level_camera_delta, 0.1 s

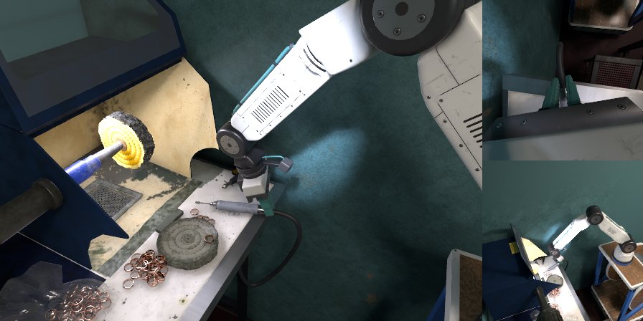R 74 608 654, 34 94 -4, -14 0 -99, 14. Camera 629, 0 58 82, 100 0 0

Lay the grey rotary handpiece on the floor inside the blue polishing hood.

R498488500500498500486
